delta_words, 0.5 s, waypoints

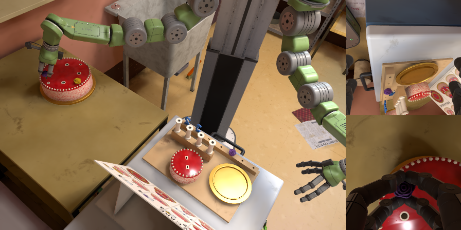R -484 842 900, -37 93 -2, -10 -2 99, 0, tips 19 -3 146, 18 9 147, -18 8 146, -18 -6 147. L 565 874 443, -58 81 6, -43 -25 -87, 126, tips 19 74 146, 18 -74 146, -18 -74 146, -18 74 146. Base. Camera 990, 7 77 64, 100 -10 0

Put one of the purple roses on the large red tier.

R down 7 near 2 tipaway 0t499510495i500483492m500484492r500517492 L right 1 down 1 near 1 tipaway 0t500500500i500500500m500501500r500499500 B500500500
